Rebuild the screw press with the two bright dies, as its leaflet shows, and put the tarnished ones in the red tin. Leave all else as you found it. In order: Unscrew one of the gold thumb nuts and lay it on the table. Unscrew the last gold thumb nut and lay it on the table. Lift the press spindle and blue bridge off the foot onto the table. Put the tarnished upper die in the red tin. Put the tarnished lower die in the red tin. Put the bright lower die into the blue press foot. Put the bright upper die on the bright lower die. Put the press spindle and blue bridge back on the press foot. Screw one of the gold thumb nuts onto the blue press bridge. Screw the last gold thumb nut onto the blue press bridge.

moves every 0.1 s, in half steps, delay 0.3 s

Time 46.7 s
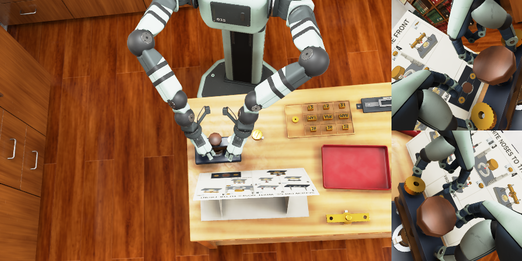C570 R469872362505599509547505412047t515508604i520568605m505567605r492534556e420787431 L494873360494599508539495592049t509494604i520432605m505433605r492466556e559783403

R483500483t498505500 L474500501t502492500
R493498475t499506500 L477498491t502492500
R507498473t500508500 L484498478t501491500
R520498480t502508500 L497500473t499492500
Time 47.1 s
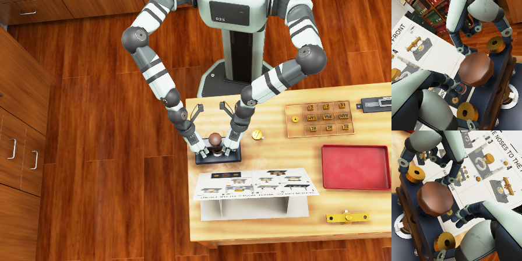C570 R463872362505599509546505412052t513503604i520568605m505567605r492534556e417787433 L490873365494599508539495592050t512495604i520432605m505433605r492466556e556782403

R528500489t503508500 L509500474t498494500
R532500504t504505501 L522498484t497497500
R531498518t505502501 L529498491t497500500
R521498528 L526498505t498503500
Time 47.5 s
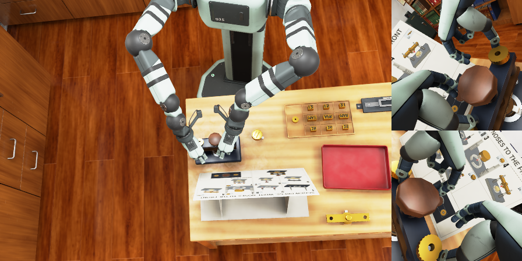C570 R463872357505599509546505412046t509509604i520568605m505567605r492534556e421789431 L486872361494599508539495592042t515487604i520432605m505433605r492466556e552783403

R507498530t503498500 L524498515t498505500
R493498530t501497500 L517498525t500507500
R483498530497500500500t499498500i500498500m500498500e476500509 L509498532498500499500t501504500i500503500m500502500
R467498531491500506500t497499500i500497500e464494518 L498498546490500493500t503503501
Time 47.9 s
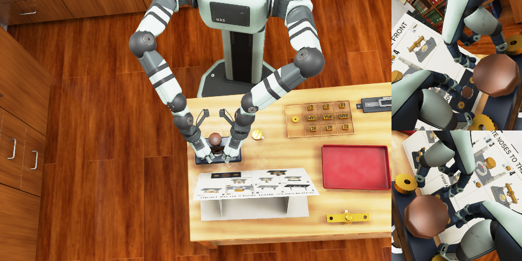C570 R469872359505599509547505412040t514515605i520568605m505567605r492534556e423788430 L491873358494599508539495592037t512482604i520432605m505433605r492466556e556783403

R457496528483500510500 L490496550484498488500
R467496518487500508500t495500500 L489496534489500492500t503500500
Rt498500500 Lt501499500
hold
